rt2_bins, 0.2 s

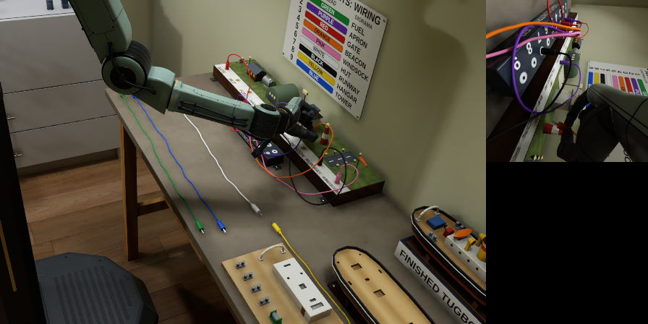R 717 -149 98, 84 -22 -50, 30 95 10, 0, tips 23 44 127, 26 67 130, 8 54 75, -14 52 67. Base. Camera -91 -1141 916, 41 69 -60, 89 -44 10

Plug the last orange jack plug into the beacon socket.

0 128 128 117 128 127 129 254 129 128 129 128 127 127 128 128 128 128 128 128 128 128 128
